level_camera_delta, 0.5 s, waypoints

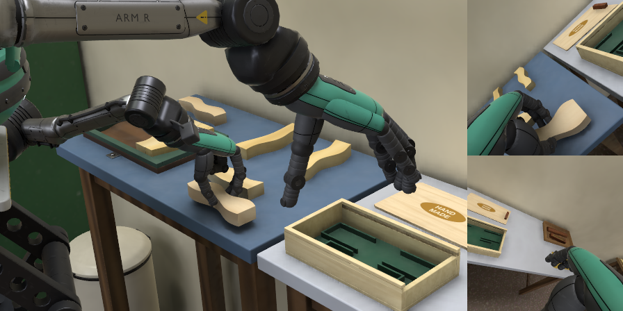R 84 370 719, 0 100 0, 96 0 28, 96, tips 15 -12 123, 21 106 124, 4 106 125, -13 107 122, -28 104 102. L -67 600 1162, 2 100 2, -85 3 -52, 19, tips 15 -29 124, 24 -63 125, 6 -64 125, -10 -40 63, -21 -39 57. Base. Camera 638, -3 41 91, 100 8 0

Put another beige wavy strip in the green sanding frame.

R500500500 L483456539501523501485t502481494i498511496m499509496r500499495l501499496 B500500500
